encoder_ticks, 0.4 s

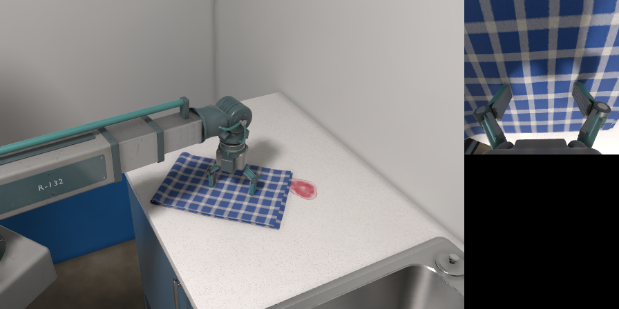R joints 27 87 82 82 0 -87 -39, 608 -278 913, 1 0 -100, 21 -98 0, 96. Torso joints 681. Base. Camera -268 -745 1726, 72 38 -58, 47 -88 1
2351,3040,82,82,2051,1059,1610,96,681,0,0,2048

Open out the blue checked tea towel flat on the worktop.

2421,3036,66,66,2047,1057,1774,96,681,0,0,2048
